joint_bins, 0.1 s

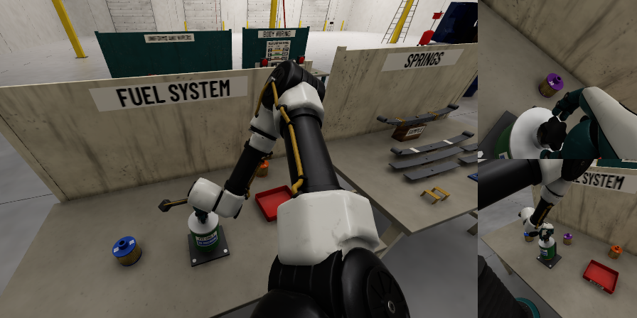R joints -51 128 131 22 -56 141, 406 -333 250, 0 -1 -100, 82 -57 0, 52, tips 15 13 125, 24 80 125, 6 81 125, -10 40 66, -22 39 60. Torso joints 448. Base. Camera 44 -75 806, 48 -64 -60, -80 -60 0

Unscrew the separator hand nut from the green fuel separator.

128 128 128 128 128 128 131 128 130 128 128 125 128 128 125 128 128 128 128 128 128 128 128 128 128 128
